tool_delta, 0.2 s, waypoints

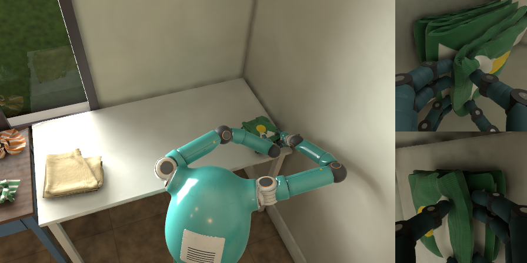R 529 1519 1270, -18 70 69, 33 71 -63, 24, tips 0 -21 145, 12 20 146, -12 20 147. L 450 1521 1229, 3 65 76, -33 -71 62, 19, tips 0 19 144, 12 -16 145, -12 -18 146. Base. Camera 1608, 3 76 65, 100 -4 0

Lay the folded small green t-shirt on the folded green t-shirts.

R501504496500500500501t500500500i500500500m500501500 L498495495500500500498t500499500i500500500m500501500 B500500500
